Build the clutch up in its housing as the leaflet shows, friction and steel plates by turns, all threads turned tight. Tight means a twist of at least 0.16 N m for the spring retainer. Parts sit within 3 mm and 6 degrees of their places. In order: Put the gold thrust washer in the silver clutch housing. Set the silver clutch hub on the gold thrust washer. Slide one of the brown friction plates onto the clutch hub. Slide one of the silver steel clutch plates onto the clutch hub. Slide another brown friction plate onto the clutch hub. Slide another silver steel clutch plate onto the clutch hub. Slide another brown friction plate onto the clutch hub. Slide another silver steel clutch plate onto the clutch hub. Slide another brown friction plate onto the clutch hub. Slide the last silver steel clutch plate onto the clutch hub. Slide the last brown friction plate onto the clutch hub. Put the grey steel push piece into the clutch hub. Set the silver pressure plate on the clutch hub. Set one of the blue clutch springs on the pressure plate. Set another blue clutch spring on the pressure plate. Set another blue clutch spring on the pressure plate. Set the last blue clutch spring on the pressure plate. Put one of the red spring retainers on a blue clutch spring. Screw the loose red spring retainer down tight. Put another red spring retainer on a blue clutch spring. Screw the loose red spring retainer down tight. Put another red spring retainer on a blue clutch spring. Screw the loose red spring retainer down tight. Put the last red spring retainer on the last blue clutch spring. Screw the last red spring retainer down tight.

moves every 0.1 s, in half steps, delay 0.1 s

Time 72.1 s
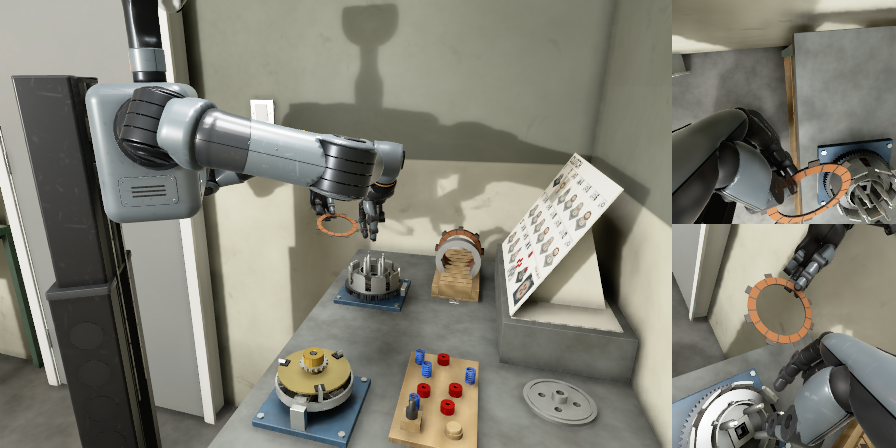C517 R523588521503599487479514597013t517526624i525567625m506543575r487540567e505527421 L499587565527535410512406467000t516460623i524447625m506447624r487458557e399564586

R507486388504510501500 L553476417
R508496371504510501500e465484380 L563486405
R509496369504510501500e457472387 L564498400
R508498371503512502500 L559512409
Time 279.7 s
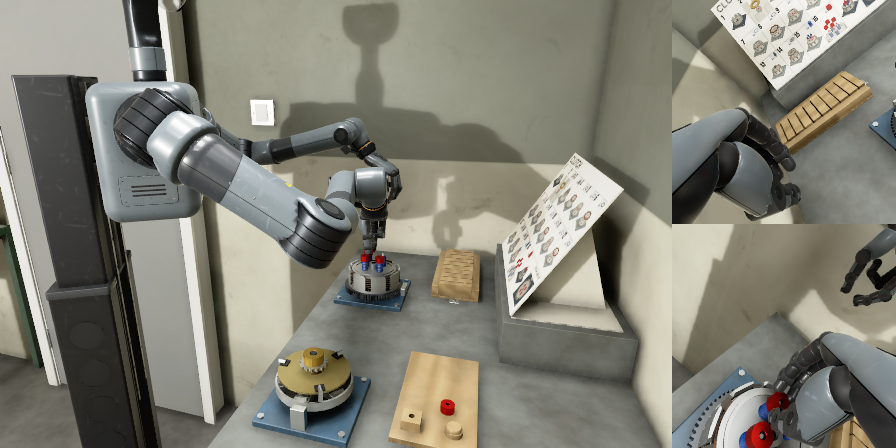C517 R522599523499600499526501597014t516532623i525564625m506562624r487540562e494551413 L537578572500600500405500530013t517468624i525438624m506439624r487460566e428547594

R496498502500616497500i499492498r500500497
R498498503498622499500
R499500504498622499500t502509497i500494498m500496498
R501500506498620499500t500502499i500498499m500499499r500500501
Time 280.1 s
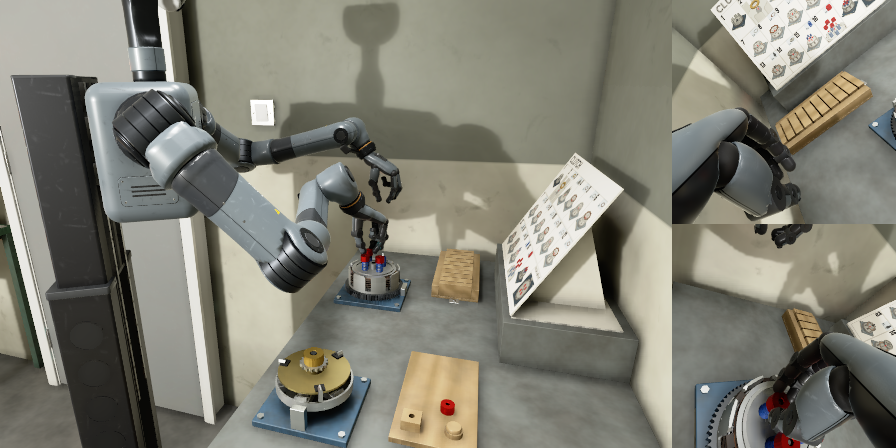C517 R522599523499600501595501533014t516532623i525564625m506562624r487540558e482567426 L537578572500600500404500530013t517468624i525438624m506439624r487460566e428547594

R500498503498592499500t500499500i500501500m500501500
R499494502497504498500t500499500i500502500m500502500e504496508
R497490500497420498500t501499500i500502500m500502500r500500501e532482431
R499492494497386500500e539470403
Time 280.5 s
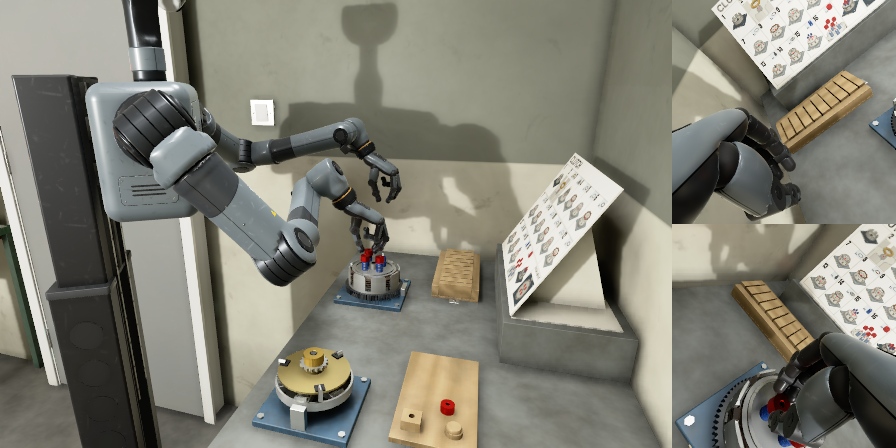C517 R522598524500600501599500513018t515530623i525565625m506565624r487540560e479568434 L537578573500600500404500530013t517468624i525438624m506439624r487460566e428547594

R499494494499380502500e538458410
R500496497500378500500t500499500r500500501
R501498498500380500500t501498500r500500503
R504500498500388500500m500501500r500500505
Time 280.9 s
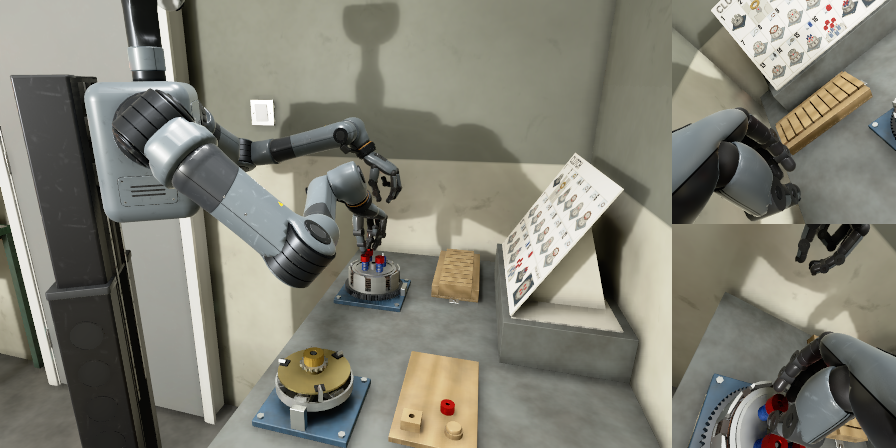C517 R521597523500600500553500585020t515529623i525566625m506565624r487540561e488560416 L537578572500600500404500530013t517468624i525438624m506439624r487460566e428547594

R506500499500394503500
R506500499500396503500r500500503
R506502499500396503500r500500502
R502504501500390503500t500504500i500495500m500496500
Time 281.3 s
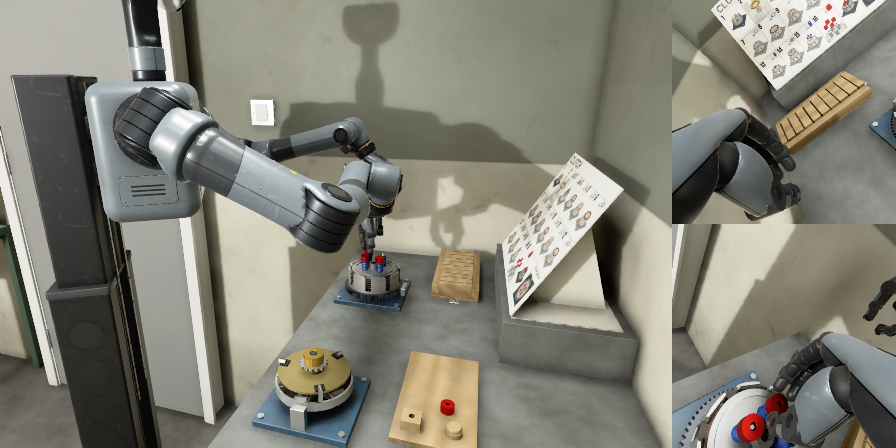C517 R522598522501600499477501597021t516528623i525566625m506566624r487540566e497545415 L537578572500600500404500530013t517468624i525438624m506439624r487460566e428547594

R500506503499384502500
R498504503500442503500i500501500m500501501
R499502502502536501500t500499500i500498499m500501500
R498502496500594500500t501506498i500496499m500498499r500500499
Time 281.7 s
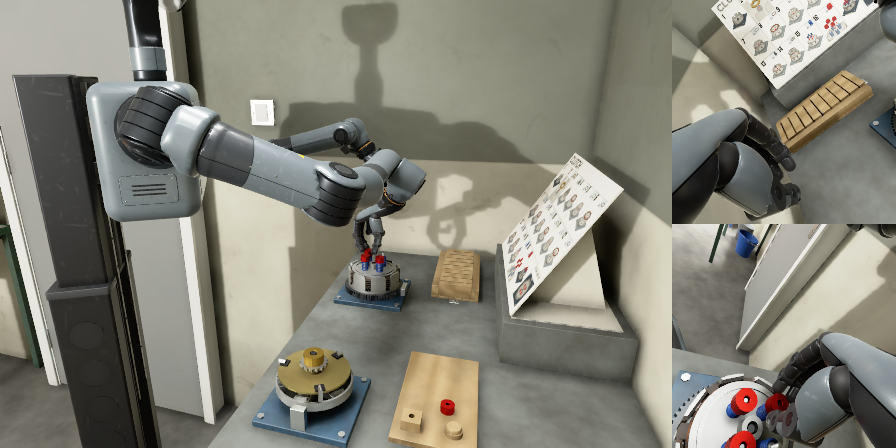C517 R523599523500600500431500573018t516530624i525565625m506564625r487540567e501540431 L537578573500600500404500530013t517468624i525438624m506439624r487460566e428547594

R495500493500604500500t502512497i499492499m500494498r500500497
R496498499500602500500t502515496i499491498m500493498e477530436
R496500505500600500500t501512496i499491497m500493497r500500497
R496502505503600500500i499490496m500492497r500500497
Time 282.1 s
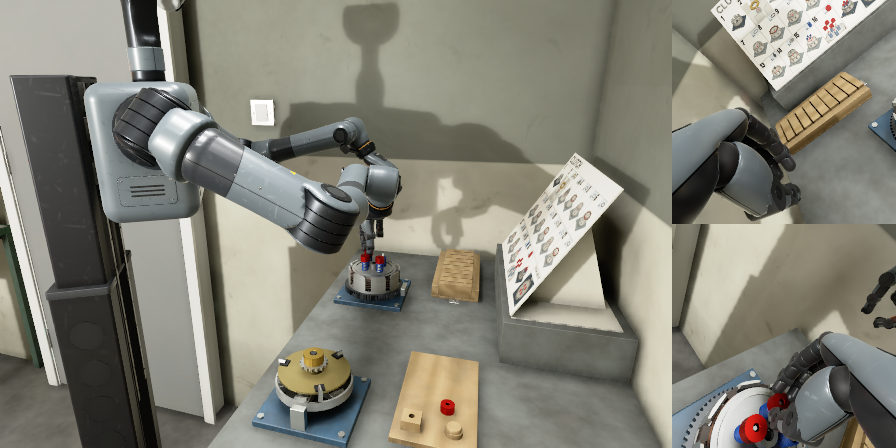C517 R522599522500600499501501600014t516533623i525563625m506563624r487540564e497545415 L537578572500600500405500530013t517468624i525438624m506439624r487460566e428548594

R498500503501606498500t502512496i499491497r500500497
R499498502501616498500m500494498r500500497
R499498502501620498500r500500497
R500500503498622499500t502511497i499493498
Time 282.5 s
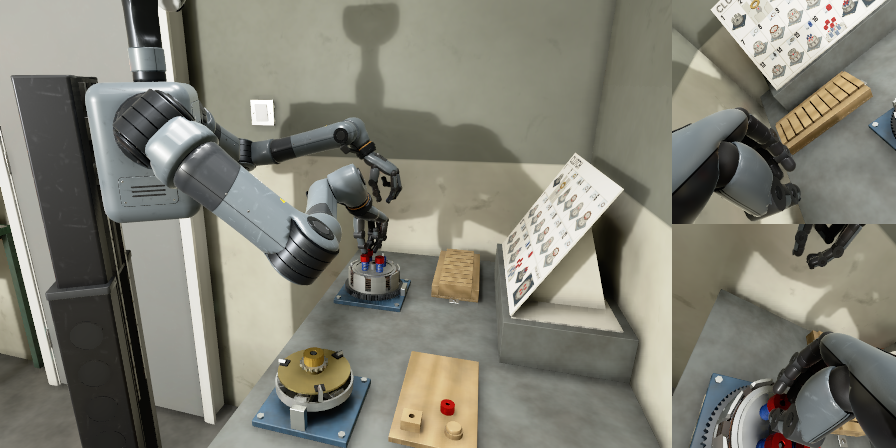C517 R521599523499600500573500569013t516533622i525562624m506563624r487540560e489558415 L537578572500600500405500530013t517468624i525438624m506439624r487460566e428548594

R502500504498622499500t501504499i500497499m500498499r500500501
R500498503498614499500t500499500i500500499m500501500
R497494500497542498500t500499500i500501500
R498492499497448498500t500499500i500502500m500501500e522486453
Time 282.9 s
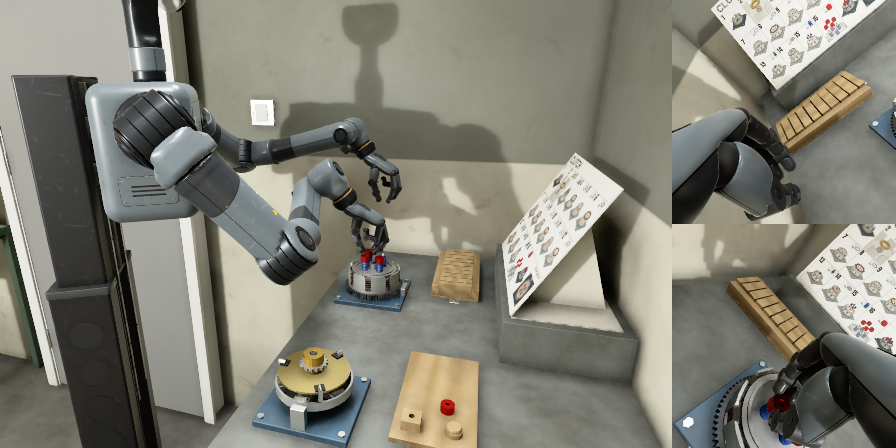C517 R522598524499600501600501495016t515531623i525564624m506564624r487540560e480568435 L537578573500600500404500530013t517468624i525438624m506439624r487460566e428548594

R501492496498394499500i500501500e540470404
R499492494500382500500e539460403
R498494496499380502500e539450419
R500496500499380502500i500501500m500501500r500500501
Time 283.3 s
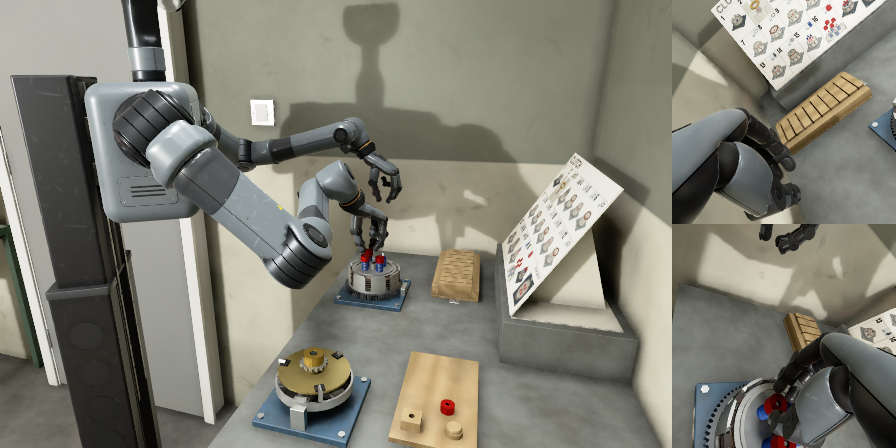C517 R521597523500600499576500564018t516531623i525565624m506565624r487540561e486562421 L537578572500600500405500530013t517468624i525438624m506439624r487460566e428548594

R502500501502386501500t500499500r500500502
R504500498503394502500t501499500r500500503
R505500497500400503500t501498500r500500504
R506500499500400503500t501498501
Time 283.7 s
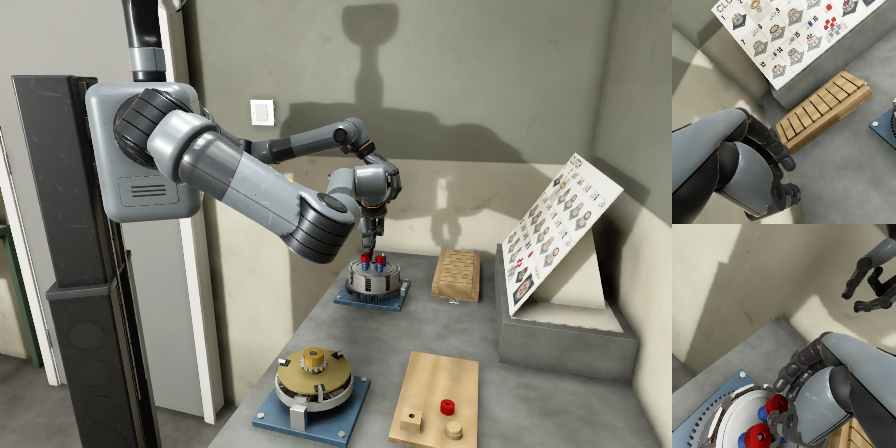C517 R522597522501600499504501600019t516530623i525566624m506565624r487540563e495549412 L537578572500600500404500530013t517468624i525438624m506439624r487460566e428548594

R503502502500398503500t501500501i500498500m500498500r500500503
R500506503500392503500t500503500i500496500m500501500
R500506503499392502500t500505500i500501500m500501500
R499504502500428503500t500501500i500499500m500499500
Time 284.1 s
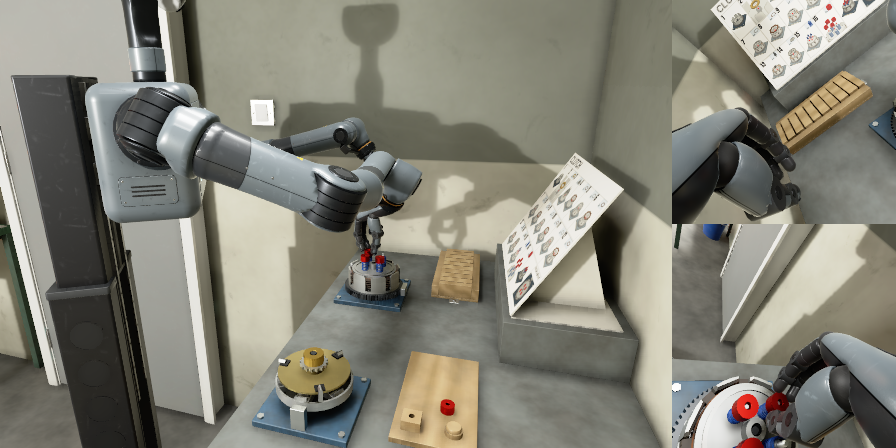C517 R523599522501600500426501568018t517531623i525565625m506566624r487540567e501539432 L537578572500600500404500530013t517468624i525438624m506439624r487460566e428548594

R497500500500472503500t501505499i500497499m500496499r500500499
Rt501510496i500494498m500494498r500500497
Rt501509497
Rt501509497i500496499r500500497
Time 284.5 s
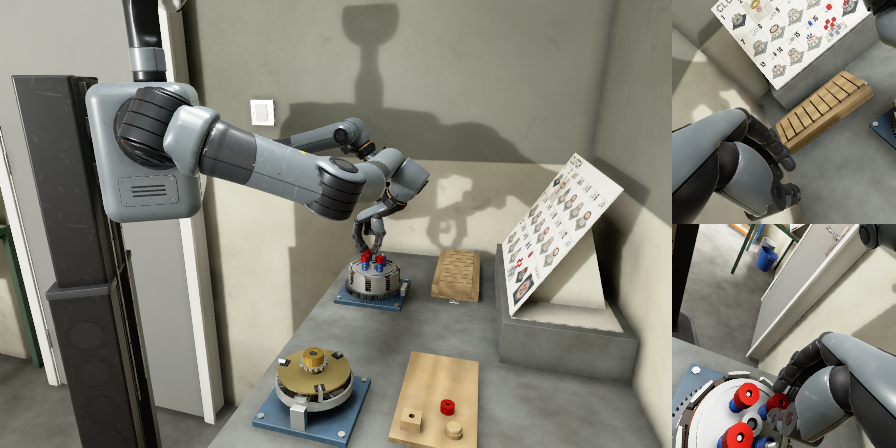C517 R522599522500600500419499558015t517532623i525563624m506563624r487540565e501539436 L537578572500600500404500530013t517468624i525438624m506439624r487460566e428548594

Rt501509498m500495499r500500497
R499498502498528499500t501510498r500500497
R497500500498574499500i500496499r500500497
R497500498501604498500t501511497i500495499r500500497
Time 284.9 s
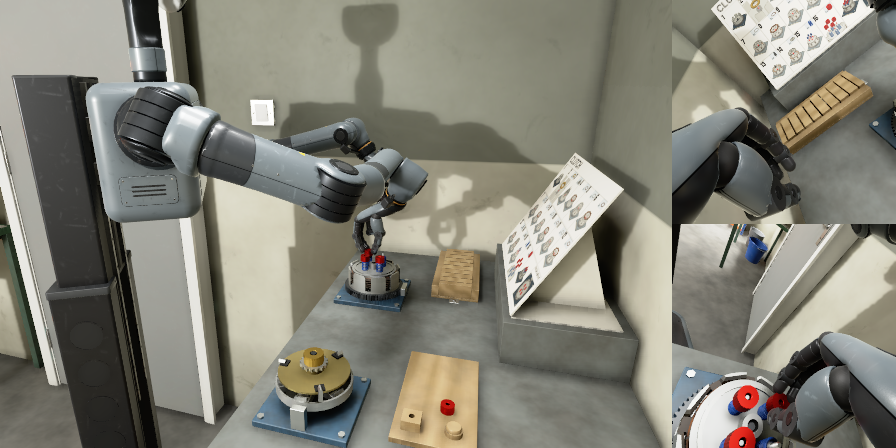C517 R522599523500600499429501570014t517532623i525563624m506562624r487540561e501539433 L537578573500600500405500530013t517468624i525438624m506439624r487460566e428548594

R494500498503608500500t502512496i500494499m500495498e475540409
R494500501502606501500t502514495i499493498m500494497r500501498e466552434
R496500502500604500500t503513496m500493497
R496500502501602498500r500501499
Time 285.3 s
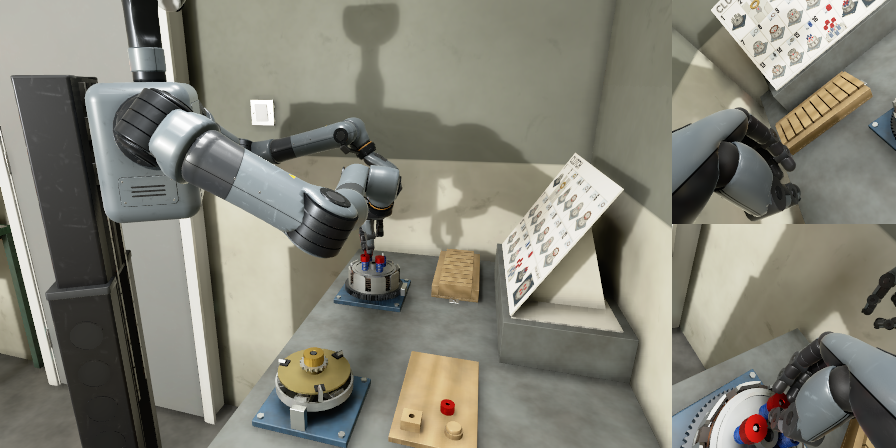C517 R522599522499600499500501600013t516533623i525563624m506563624r487541558e496547415 L537578572500600500405500530013t517468624i525438624m506439624r487460566e428548594

R496500502501606498500r500501499e451568507
R498500503501614498500
R498500503498620499500
R499500504498620499500t502511497i500494499m500494498r500501499
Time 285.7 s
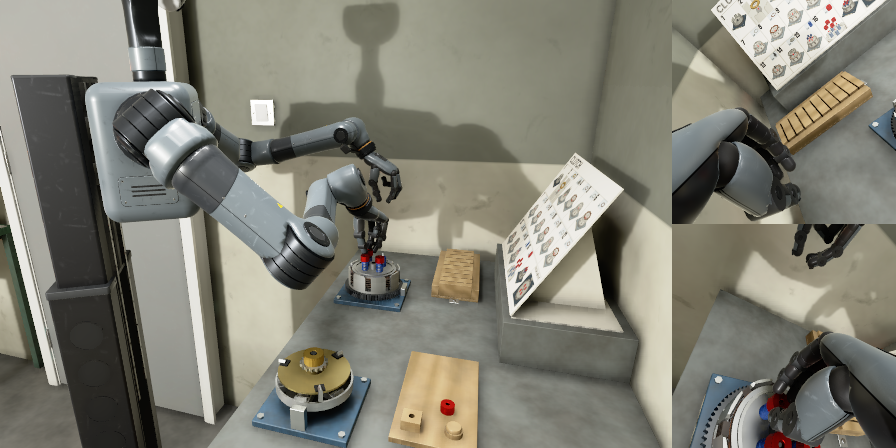C517 R521599523499600500580501560013t516533623i525563624m506563624r487542557e484564420 L537578572500600500404500530013t517468624i525438624m506439624r487460566e428547594

R500500503498620499500t501505499i500498499m500498499e463534601
R499498502498614499500t500499500i500501500m500501500r500499500
R499496502497542498500r500499501
R498492499497446498500t500499500i500502500m500502500e519488454
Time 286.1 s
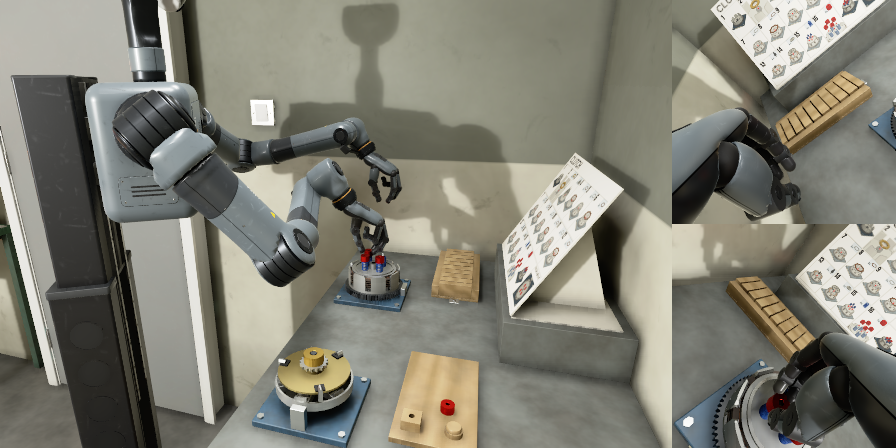C517 R521598524499600501600501495016t516532623i525564624m506564624r487542557e478569436 L537578572500600500404500530013t517468624i525438624m506439624r487460566e428548594

R498492496498394499500t500499500e538474405
R498494493500382500500i500501500e540464404
R501496496499378502500t500498500r500499503
R501498498499380502500t501497500r500499505
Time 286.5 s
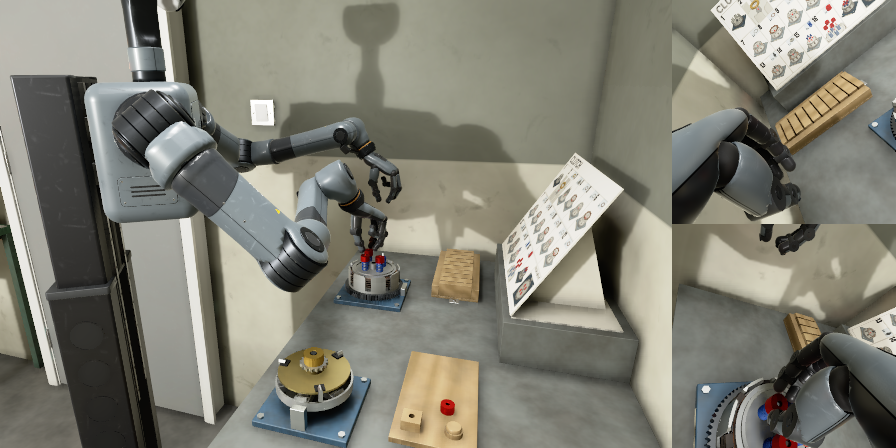C517 R521597523500600500576500565018t516531623i525565624m506565624r487542557e484564421 L537578572500600500405500530013t517468624i525438624m506439624r487460566e428548594

R503498500502386501500m500501500r500499505
R504500498502390501500r500500506
R505500497502394501500i500501500
R504502498500396503500r500500503
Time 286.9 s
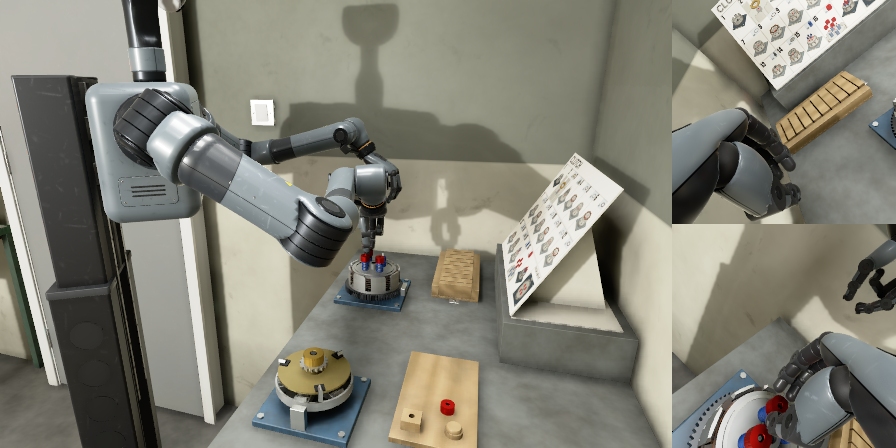C517 R521597523501600499502501600021t517528623i525565624m506566624r487540564e494550413 L537578572500600500404500530013t517468624i525438624m506439624r487460566e428548594

R504504501499394502500t500502500i500498500m500497500r500500502
R503506502499388502500t500503500i500497500m500496500
R500504503500412503500i500496500m500496500
R499502502500498503500t500503500i500501500m500501500
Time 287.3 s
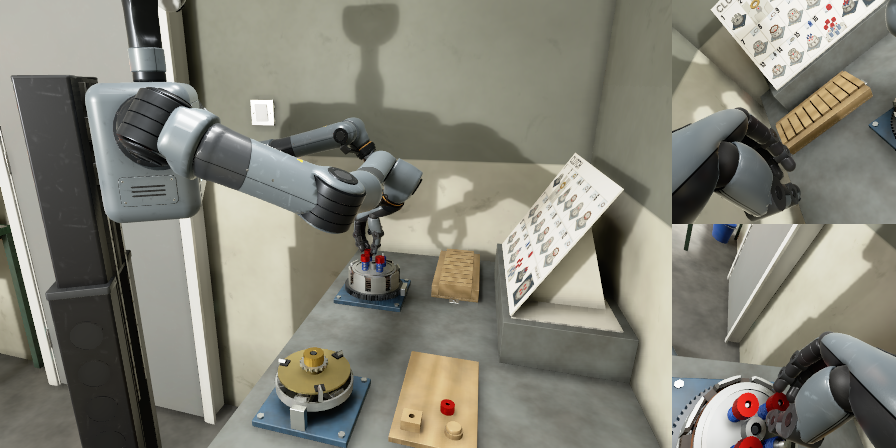C517 R522598523501600500431501573017t517530623i525565624m506563624r487540567e500541427 L537578572500600500404500530013t517468624i525438624m506439624r487460566e428548594

R497502498499576502500t499500500i500501500m500501500
R497502495500604500500t500507498i500497499m500497499r500500498
R494500498503604500500t501512497i499493499m500493498r500500497
R496500502503600500500t502513496i499492498m500492497
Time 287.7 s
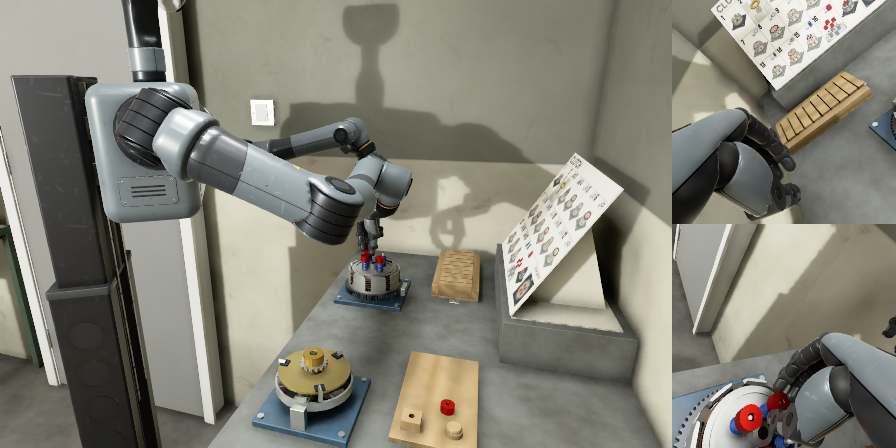C517 R522599522500600499475501597016t516532623i525565624m506564625r487541566e499544420 L537578572500600500405500530013t517468624i525438624m506439624r487460566e428548594

R496500505500600500500t502513496m500491496r500500497e464552471
R498500503500604500500i499493498m500490497r500500497
R496500502501612498500m500491497r500500497
R498500503501618498500r500500497
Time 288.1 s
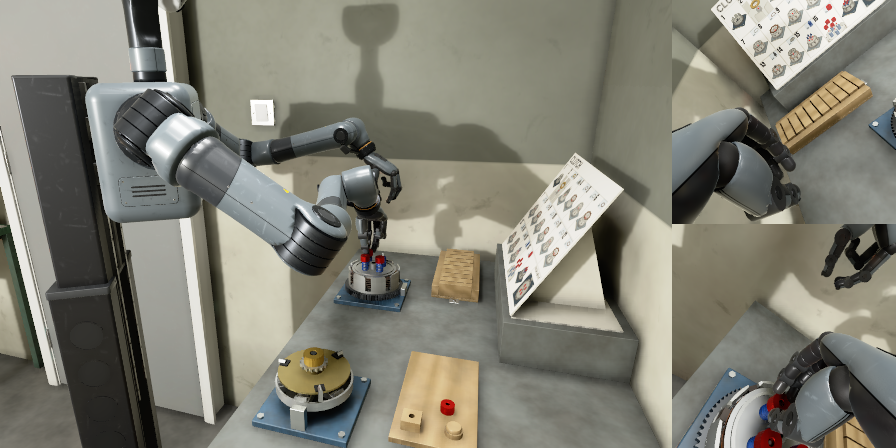C517 R522599523499600499548501588014t516532623i525563624m506563625r487541562e492553413 L537578572500600500405500530013t517468624i525438624m506439624r487460566e428548594

R499500504501622498500r500500497
R500500503498622499500t501507498i500496499m500495498r500500499
R500500503498622499500t500501500i500499500m500499500r500500502e464526609
R499498502498576499500t500499500i500501500m500501500
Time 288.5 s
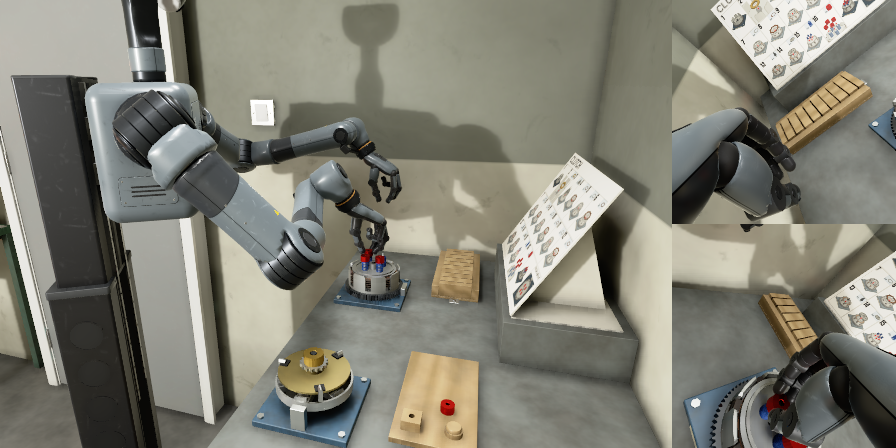C517 R522599523499600501598501518015t516532623i525563624m506563625r487541559e482566427 L537578572500600500404500530013t517468624i525438624m506439624r487460566e428548594

R498494499498484499500t500499500i500502500m500502500
R498492496498410499500i500502500
R498492493498384499500t500499500e537466402
R499494494500380500500m500501500r500500501e543450411
